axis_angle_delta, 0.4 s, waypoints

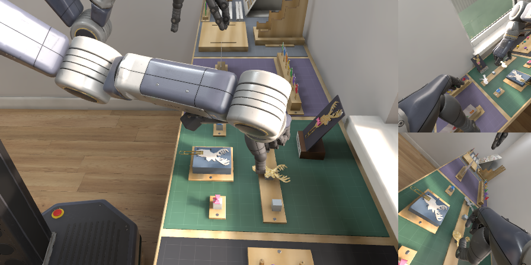R 603 -237 49, 17 -2 -99, 26 97 3, 15, tips 17 25 106, 17 68 108, 6 43 74, -10 40 66, -21 39 59. L 512 52 208, 7 -17 -98, -92 36 -13, 96, tips 15 12 123, 21 -106 124, 4 -106 125, -13 -107 122, -28 -104 102. Camera 457 -671 475, 5 78 -63, 100 -9 -3

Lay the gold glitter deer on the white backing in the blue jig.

right position: 0.0 0.0 -2.6; rotation: 0.25 0.97 0.00 9.5; gripper: 1.6; thumb: 0.0 0.0 0.0; index: 0.0 0.0 -0.1; middle: 0.0 0.0 -0.1; ring: 0.0 0.0 -0.1; little: 0.0 0.0 0.0
left position: 0.0 0.0 0.0
